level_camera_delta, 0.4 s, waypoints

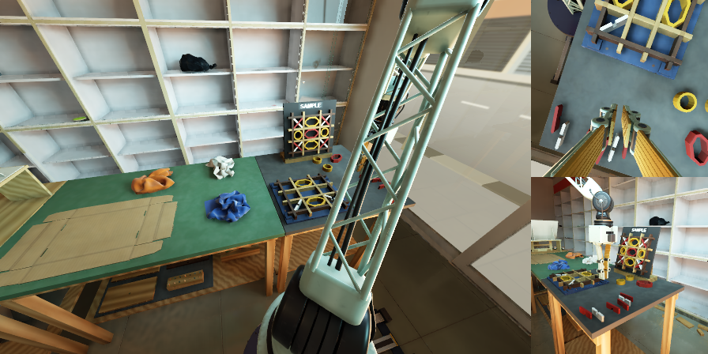R 507 534 767, -2 100 -1, -44 0 90, 12. Base. Camera 651, 0 61 79, 100 0 0

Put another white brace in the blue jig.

R607519555500521497501 B500500500
